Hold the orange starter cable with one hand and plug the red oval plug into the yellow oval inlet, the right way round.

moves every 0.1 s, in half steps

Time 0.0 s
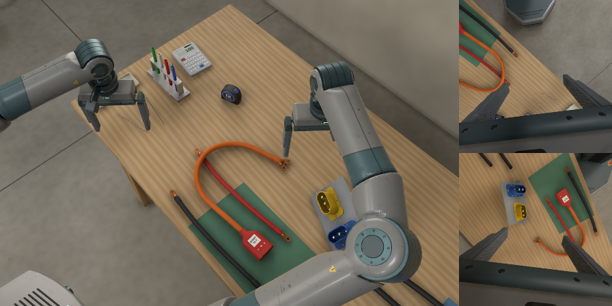C559 R549735393500600500400500499128e560675308 L422747423500600500400500499128e351693378

R498498496 L498498496
R498494496 L498496496
R498488496e499492507 L498490496e505494502
R496478497e497480508 L496480497e505484502
R496466497e497468508 L496466497e505472502
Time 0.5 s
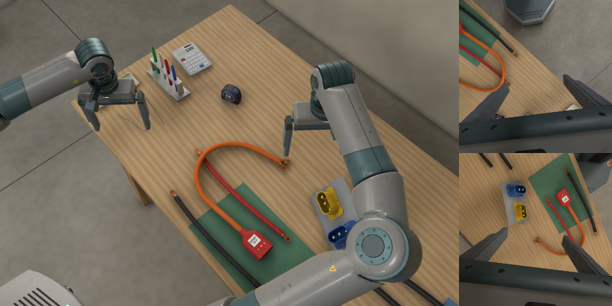C559 R549734393500600500400500499128e560674308 L422746423500600500400500499128e351692378

R496456497e497458508 L496456497e505462502
R496444497e497450508 L498444496e505454502
R498434496e497444506 L498436496e507446501
R498432496e495440507 L498432496e509444500
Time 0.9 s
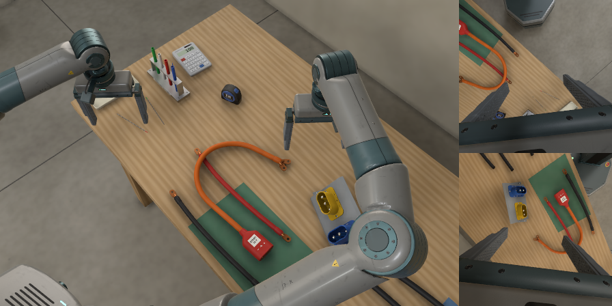C559 R549726393500600500400500499128e560666308 L422738422500600500400500499128e351685378

R498436496e495442507 L499436498e507444501
R498440496e497444508 L499440498e507446501
R497442499e497444508 L497444499e505448502
R497442499e497444508 L496442497e505448502
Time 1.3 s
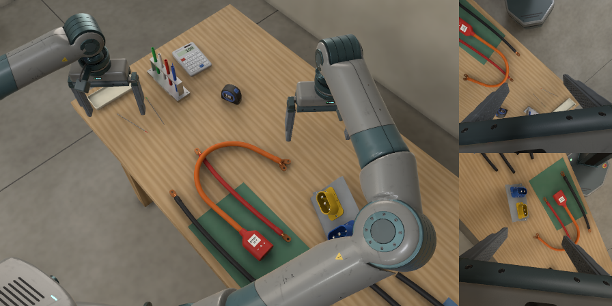C559 R549716392500600500400500499128e559657308 L422728423500600500400500499128e351675377

R496440497e497444508 L496440497e505448502
R498442496e499446507 L496442497e505448502
R498440496e499444507 L498442496e505448502
R498442496e499444507 L498444496e505448502
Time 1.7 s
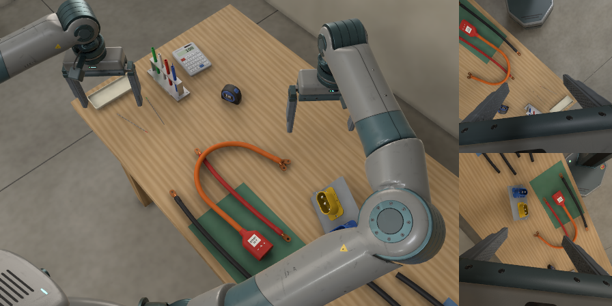C559 R549707393500600500400500499128e559648308 L422719423500600500400500499128e351666377

R498440496e497444508 L498442496e505446502
R496442497e497444508 L496444497e505448502
R496440497e497444508 L496440497e505446502
R496442497e499444507 L496442497e505448502
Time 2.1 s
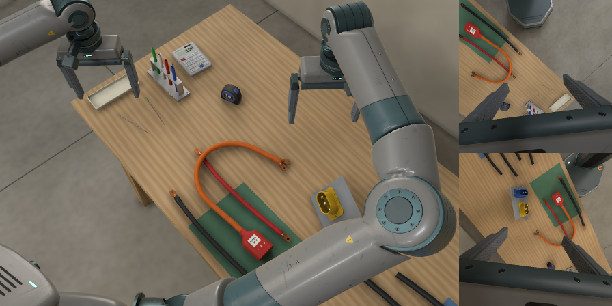C559 R549698393500600500400500499128e559639308 L422710423500600500400500499128e351657377

R498442496e499444507 L498442496e505446502
R498442496e499444507 L498442496e505446502
R498440496e497442508 L498442496e505446502
R496438497e497442508 L498440496e505446502
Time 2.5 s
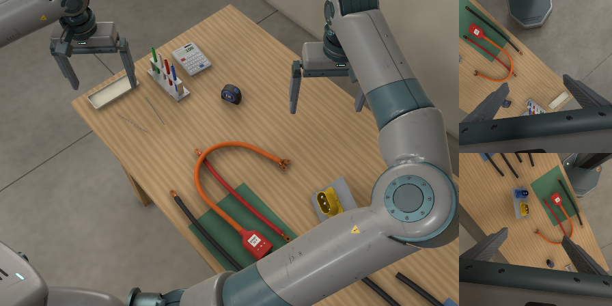C559 R549689393500600500400500499128e559630308 L422700423500600500400500499128e351648377

R496438497e497442508 L496440497e505446502
R496438497e497442508 L496440497e505446502
R498440496e497442508 L496440497e505446502
R498442496e497444508 L498442496e505446502
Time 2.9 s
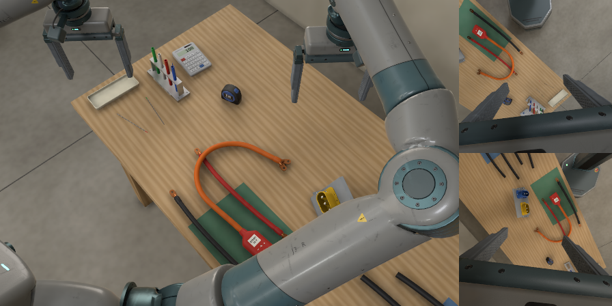C559 R549680393500600500400500499128e559620308 L422691423500600500400500499128e351638377

R498442496e497444508 L498442496e505448502
R496444497e499446507 L498446496e506450503
R496452497e502448508 L498452496e505452504
R496462497e502458508 L496464497e503462505
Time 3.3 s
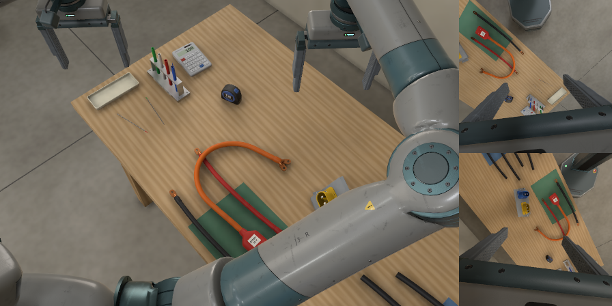C559 R549671393500600500400500499128e559611308 L422682423500600500400500499128e351630377

R496476497e499472507 L496476497
hold
hold
R498494496
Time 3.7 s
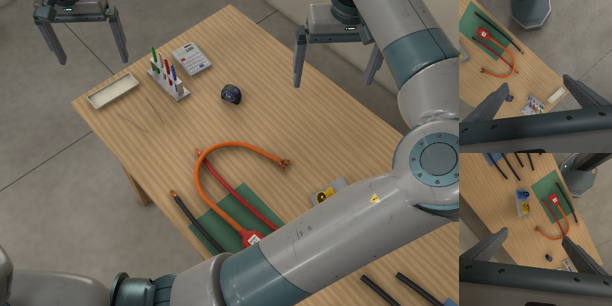C559 R549668393500600500400500499128e560608308 L422680423500600500400500499128e351626378

hold
hold
hold
R514514484501494502460 L505512497495500491460
R533536472501488506460 L517532498490502481460
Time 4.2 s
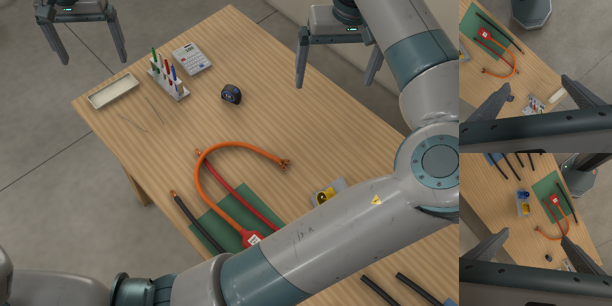C559 R550669392500600500400500498108e560608307 L423681423502600499400502499104e351627378

R554568452501476511460 L530558500481500467460
R568594440501468515500 L543576500476500458460
R567618429500458518500 L550588501470496452460
R559630426501452520500 L553592502470494450500
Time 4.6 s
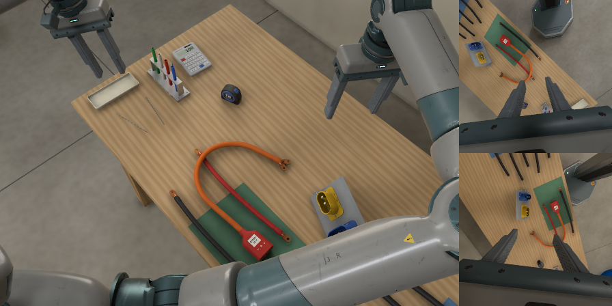C559 R561685383491600500402491480083e572624299 L430693423524596485403523497046e346640382

R540638425502446521500 L554594503470490448500
R524640429504444521500 L552592504470488448500
R507634435503444519500 L549586504473484453500e480620513
R494624445504444516500 L543578505475484457500
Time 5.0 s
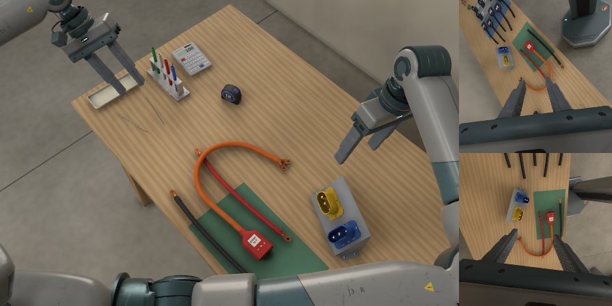C559 R565707372480598498415481451083e583654290 L439708424550583473413547485046e341660386

R485618449503444514500 L541572506477482460500
R476624449504438516500e493692504 L544576506475478461500
R466632448504432516500e486632487 L548582509472474460500
R457632448503426514500e492558472 L548584509473472462500
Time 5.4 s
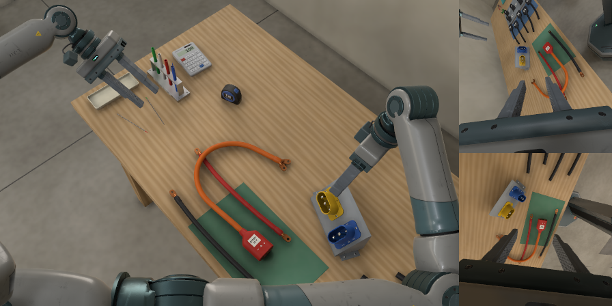C559 R562728365472596492439476424083e583689290 L447721426569565469428561467046e339678386

R446624454506424515500e500506475 L545584508473470462500
R441616461506424515500e508460485 L543580509475468466500
R439610464504424516500e506464503 L542580512474468468500
R437600470504426516500e501486520 L540574513474468473500
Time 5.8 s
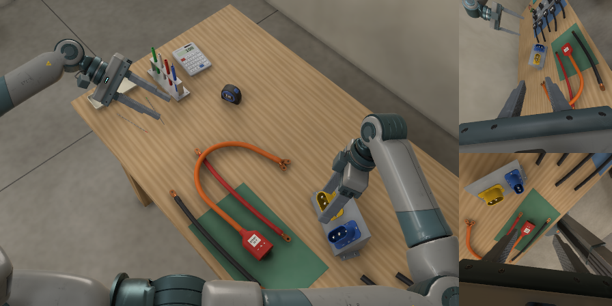C559 R552747359470593481478474406083e583689287 L454734428585547474447567447046e338697383

R435592475503426514500e493528533 L539574514475466475500
R434586478503426514500e483568541 L537572515476466476500
R431582480503426514500e476586549 L534572514475464479500
R428576483503424514500e471588553 L534570514476464481500
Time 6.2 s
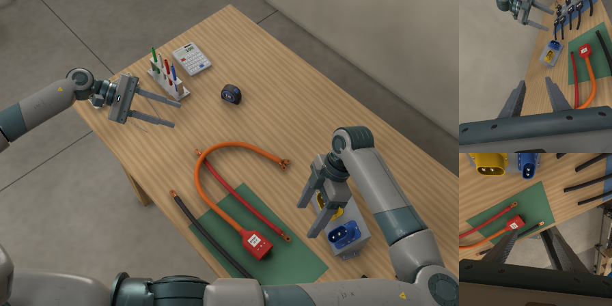C559 R542762356472591470520475405083e582696292 L461746430593533485467563430046e340713378

R429570485500424513500e472570562 L532570515476464483500
R430566487498424513500e471556569 L531570516476464485500
R433562488496424513500e469548575 L528570515476464488500
R436560490494424514500e465546579 L528568515477462490500
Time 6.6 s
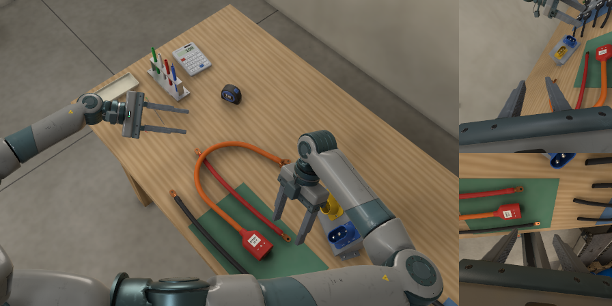C559 R531773354481589458560477423083e577705302 L466758433597524500487554417046e342725372

R439556491493424513500e464540582 L526570516476462492500
R442554492491424514500e462530587 L526570516474462493500
R444550493490424512500e460522591 L524570517475462495500
R448550496487424514500e455516596 L523570517474462498500
